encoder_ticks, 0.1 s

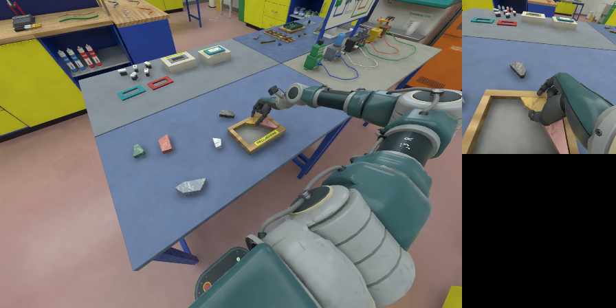R joints 20 91 -41 87 119 -28 6, 505 -480 47, 14 46 -88, 95 -32 -2, 25, tips 17 19 125, 16 73 125, 6 45 62, -10 43 56, -22 42 51. Torso joints 693. Base. Camera 111 -50 545, 48 -35 -81, -59 -81 0
2275,3083,1577,3041,3404,1730,2113,25,17,19,125,16,73,125,6,45,62,-10,43,56,-22,42,51,693,0,0,2048

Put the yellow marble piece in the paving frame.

2289,3078,1591,3032,3418,1685,2076,36,16,12,125,15,85,125,6,44,68,-10,41,60,-22,41,54,692,0,0,2048
